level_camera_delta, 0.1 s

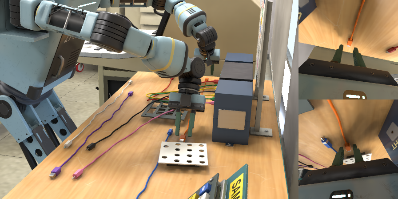R 110 505 1141, -13 86 -49, 97 0 -25, 28. L 270 476 1770, 13 86 49, -97 1 25, 32. Base. Camera 528, 0 33 94, 100 0 0

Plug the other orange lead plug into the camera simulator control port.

R499507498500500500500 L500500500 B500500500
